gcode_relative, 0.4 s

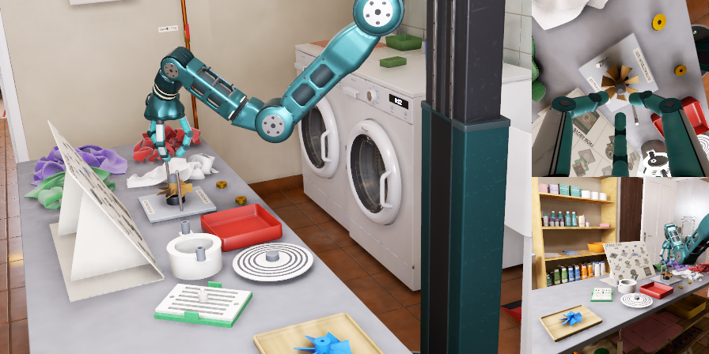R 548 -239 965, -1 0 -100, -61 80 0, 33, tips 0 -28 152, 20 12 151, -19 11 151. Base. Camera 625 1483 1514, -17 -92 -35, -98 20 -7

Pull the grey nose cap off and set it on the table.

G91 G1 X0.2 Y-0.6 Z-6.4 A0.0 B0.0 C0.0 S35.7
M100 (thumb) 0.0 -0.7 1.2
M100 (index) 2.2 0.9 1.3
M100 (middle) -3.2 1.9 1.3
